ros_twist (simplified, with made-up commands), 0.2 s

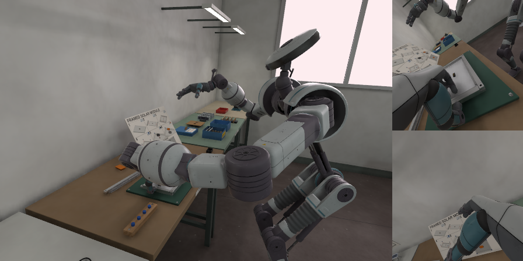R 609 -338 1165, 49 76 -43, 82 -57 -9, 119, tips 21 -14 152, 30 130 154, 6 130 155. L 719 192 824, -2 -8 -100, 27 96 -9, 14, tips 24 -34 133, 26 -82 136, 9 -54 92. Camera 549 1076 1385, 0 -95 -30, -100 -1 4

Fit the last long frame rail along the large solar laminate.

right_twist: {linear: {x: 0.000, y: 0.000, z: 0.000}, angular: {x: 0.00, y: 0.00, z: 0.00}}
right_gripper: {position: 0.119}
right_thumb: {thumb_x: 0.000, thumb_y: 0.000, thumb_z: 0.000}
right_index: {index_x: 0.000, index_y: 0.000, index_z: 0.000}
right_middle: {middle_x: 0.000, middle_y: 0.000, middle_z: 0.000}
left_twist: {linear: {x: 0.001, y: -0.002, z: 0.047}, angular: {x: 0.00, y: 0.00, z: 0.00}}
left_gripper: {position: 0.013}
left_thumb: {thumb_x: 0.000, thumb_y: 0.000, thumb_z: 0.000}
left_index: {index_x: 0.000, index_y: 0.000, index_z: 0.000}
left_middle: {middle_x: 0.000, middle_y: 0.000, middle_z: 0.000}
